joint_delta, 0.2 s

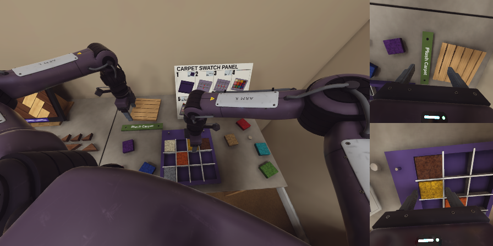R joints 98 -7 -114 88 -66 9 69, 396 93 871, 0 0 -100, -90 -44 0, 71. L joints 117 81 -122 103 -84 3 47, 411 445 941, 0 0 -100, 90 44 0, 85. Torso joints 735. Base. Head 22 55. Camera 123 31 1436, 54 21 -82, 37 -93 0

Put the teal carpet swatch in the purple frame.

R527546514540486511491500 L500499500501500500502500 B500500500
